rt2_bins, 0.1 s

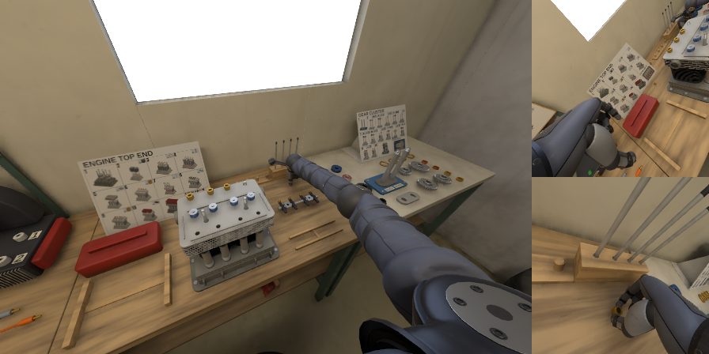R 728 -434 19, 0 0 -100, 77 -64 0, 4, tips 15 32 124, 16 59 126, 7 44 66, -10 40 59, -21 40 53. L 470 371 351, -1 0 -100, -91 42 1, 43, tips 15 -7 125, 15 -87 126, 6 -43 74, -10 -40 66, -22 -39 60. Base. Head -23 39. Camera 129 -34 624, 72 -31 -63, -39 -92 0

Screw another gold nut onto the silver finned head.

0 126 131 138 128 128 135 255 128 128 128 128 128 128 128 128 127 128 128 128 128 128 127 128 128 128 128 128 128 142 128 128 128 128 128 128 128 128 128 128 128 128 128 128 128 128 128 128 128 128
